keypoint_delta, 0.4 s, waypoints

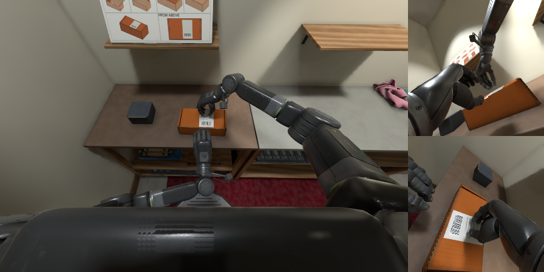R 10 545 463, 0 100 0, -97 0 25, 18, tips 15 30 124, 21 63 126, 4 64 126, -12 64 122, -28 66 110. L 8 542 328, -4 34 94, 1 94 -34, 35, tips 15 -22 124, 21 -72 125, 4 -71 125, -13 -73 122, -28 -74 109. Base. Head 0 58. Camera 1410, 0 86 52, 100 0 0

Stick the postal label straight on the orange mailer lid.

R500516529496500501504500499t500499500i500501499m500500500r500500500l500500500 L499500501500505498500497502t500500500i500501500m500500500r500501500l500500500 B500500500
